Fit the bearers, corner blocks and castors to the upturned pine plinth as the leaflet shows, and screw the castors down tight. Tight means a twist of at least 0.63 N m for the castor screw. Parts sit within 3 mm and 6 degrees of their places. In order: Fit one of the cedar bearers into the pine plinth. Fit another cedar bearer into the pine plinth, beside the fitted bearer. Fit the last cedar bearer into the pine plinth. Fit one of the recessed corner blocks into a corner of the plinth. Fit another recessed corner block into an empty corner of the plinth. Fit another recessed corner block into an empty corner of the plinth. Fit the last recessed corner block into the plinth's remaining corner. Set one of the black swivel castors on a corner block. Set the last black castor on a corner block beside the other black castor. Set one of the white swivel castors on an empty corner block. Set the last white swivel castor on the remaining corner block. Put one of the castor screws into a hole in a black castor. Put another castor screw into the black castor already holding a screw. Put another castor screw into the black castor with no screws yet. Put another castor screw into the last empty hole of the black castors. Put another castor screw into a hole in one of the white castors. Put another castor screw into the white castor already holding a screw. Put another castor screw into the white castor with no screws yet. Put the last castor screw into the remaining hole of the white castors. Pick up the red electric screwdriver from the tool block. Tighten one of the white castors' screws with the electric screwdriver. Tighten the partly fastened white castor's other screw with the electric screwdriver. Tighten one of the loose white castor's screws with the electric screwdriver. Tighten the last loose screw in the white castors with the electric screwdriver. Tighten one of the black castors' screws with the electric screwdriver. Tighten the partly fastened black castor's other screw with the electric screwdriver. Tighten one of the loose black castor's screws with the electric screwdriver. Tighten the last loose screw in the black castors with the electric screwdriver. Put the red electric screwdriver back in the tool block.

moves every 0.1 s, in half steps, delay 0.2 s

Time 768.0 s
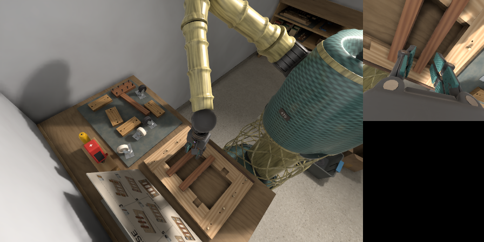C554 R523680343500600499411501545046e522558443

R406486589500456500500e514526603
R406484589502456500500e515530597
R406486589502456502500e518528587
R404488592502454502500e519526578
R406486591502454502500e520524572
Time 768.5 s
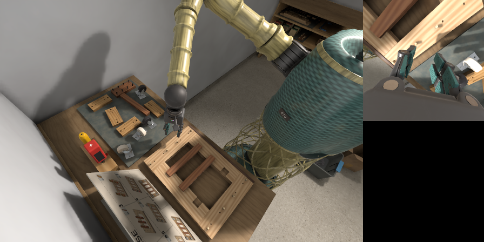C554 R500677365501600499400501510046e525566471

R406484589502454502500e519526564
R404486590502454502500e519526558
R404486590502456502500e516526549
R404486590502456502500e513524539
R407486587502456504500e512522533
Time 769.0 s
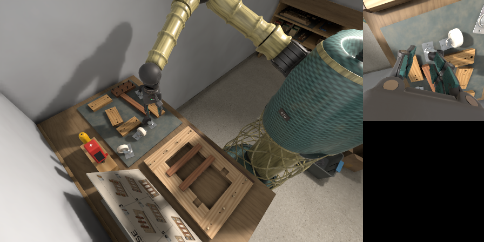C554 R474673390501600499405501468046e530574488

R409484585502458504500e509520527
R418486576502462502500e504518518
R427488567502464502500e501518512
R436494558500468502500
R445498549500474502500
